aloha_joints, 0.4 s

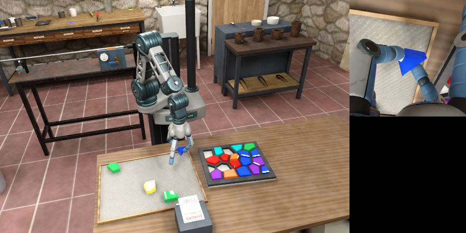R joints 55 -80 11 133 0 36 -28, 412 -16 874, 0 0 -100, 60 80 0, 23, tips 0 -20 156, 105 0 153, 0 22 157, -105 0 153. Torso joints 585. Base. Camera 1408 -202 1729, -82 14 -55, 20 98 -5
[0.954, -1.391, 0.194, 2.324, 0.001, 0.624, -0.496, 0.14, 0.000, -0.020, 0.156, 0.105, 0.000, 0.153, 0.000, 0.022, 0.157, -0.105, 0.000, 0.153, 0.585, 0.000, 0.000, 0.000]

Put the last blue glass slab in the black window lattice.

[0.854, -1.321, 0.211, 2.252, 0.004, 0.680, 0.037, 0.05, 0.000, -0.003, 0.146, 0.105, 0.000, 0.152, 0.000, -0.007, 0.139, -0.102, 0.000, 0.154, 0.585, 0.000, 0.000, 0.000]
